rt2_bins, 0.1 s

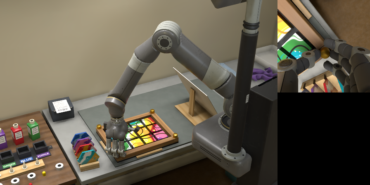R 476 304 67, 0 0 -100, -58 82 0, 19, tips 0 -19 174, 30 8 174, 0 23 179, -30 11 175. Base. Camera -825 1214 1363, 67 -53 -52, -63 -78 -1

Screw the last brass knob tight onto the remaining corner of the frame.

0 128 128 128 128 128 83 249 128 128 128 128 128 128 128 128 128 128 128 128 128 128 128
